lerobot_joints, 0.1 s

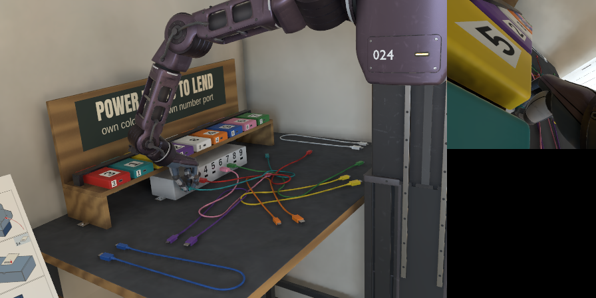R joints 47 82 -121 64 -67 65 -17, 60 -565 874, -11 2 -99, -97 21 12, 7, tips 9 33 103, 22 52 107, 4 52 106, -9 36 47, -19 35 43. Torso joints 810. Base. Camera 937 242 1322, -76 -58 -29, -59 81 -9
{"j1.pos": 46.5, "j2.pos": 82.4, "j3.pos": -121.2, "j4.pos": 64.4, "j5.pos": -66.5, "j6.pos": 65.1, "j7.pos": -16.7, "grip.pos": 8, "thumb_x.pos": 8.9, "thumb_y.pos": 33.0, "thumb_z.pos": 103.0, "index_x.pos": 22.1, "index_y.pos": 51.9, "index_z.pos": 106.5, "middle_x.pos": 4.0, "middle_y.pos": 52.4, "middle_z.pos": 106.3, "ring_x.pos": -8.5, "ring_y.pos": 35.8, "ring_z.pos": 46.7, "little_x.pos": -18.7, "little_y.pos": 35.4, "little_z.pos": 43.1, "t1.pos": 810.1, "forward.pos": 0.0, "left.pos": 0.0, "turn_left.pos": 0.0}

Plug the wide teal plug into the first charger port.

{"j1.pos": 46.6, "j2.pos": 83.5, "j3.pos": -120.7, "j4.pos": 64.8, "j5.pos": -66.7, "j6.pos": 62.9, "j7.pos": -17.3, "grip.pos": 0, "thumb_x.pos": 17.3, "thumb_y.pos": 66.0, "thumb_z.pos": 83.0, "index_x.pos": 15.8, "index_y.pos": 28.7, "index_z.pos": 96.0, "middle_x.pos": 4.4, "middle_y.pos": 31.4, "middle_z.pos": 94.6, "ring_x.pos": -8.6, "ring_y.pos": 36.0, "ring_z.pos": 46.4, "little_x.pos": -18.4, "little_y.pos": 35.4, "little_z.pos": 43.3, "t1.pos": 810.1, "forward.pos": 0.1, "left.pos": -0.2, "turn_left.pos": 0.0}
